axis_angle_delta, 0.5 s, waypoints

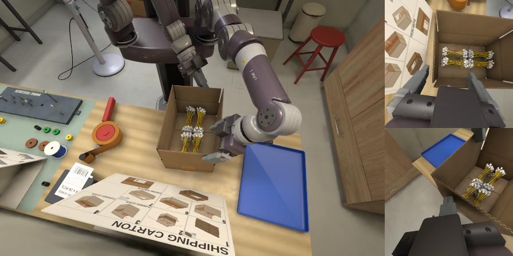R 355 158 161, 58 46 -67, 63 -77 1, 0. L 601 162 193, -15 -50 -85, -96 28 1, 94. Base. Camera 813 103 680, -48 0 -88, 3 100 -1

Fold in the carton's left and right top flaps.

right position: 1.2 -0.3 0.0; rotation: -0.59 0.75 -0.32 0.2; gripper: 0.5
left position: -0.3 0.4 -0.1; rotation: -0.24 -0.84 -0.48 0.2; gripper: 9.4
base: 0.0 0.0 0.0
